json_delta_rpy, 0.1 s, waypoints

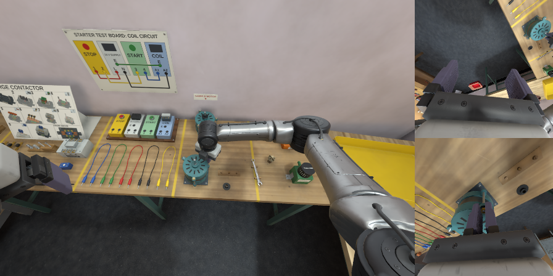R 501 -261 122, -1 0 -100, -92 -38 1, 10. L 448 143 493, 0 0 -100, 0 -100 0, 94. Base. Camera 218 -44 763, 47 -35 -81, -60 -80 0

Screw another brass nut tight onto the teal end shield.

{"right": {"position": {"x": 0.3, "y": 0.9, "z": 0.0}, "rotation": {"roll": -0.1, "pitch": 0.0, "yaw": -37.8}, "grip": 0.18}, "left": {"position": {"x": 0.0, "y": 0.1, "z": -0.4}}, "base": {"forward": -0.1, "left": -0.2, "turn_left": 0.0}}
